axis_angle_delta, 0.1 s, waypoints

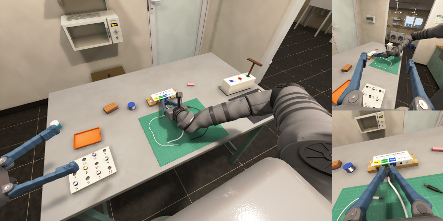R 616 -302 38, 93 -4 -37, -4 -100 0, 8. L 381 115 272, 26 -96 -7, -97 -26 -3, 124. Camera 90 -36 623, 60 -31 -74, -46 -89 0

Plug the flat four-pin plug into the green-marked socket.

right position: 0.3 0.7 0.2; rotation: -0.10 -0.13 -0.99 1.2; gripper: 0.5
left position: 0.0 0.0 0.0
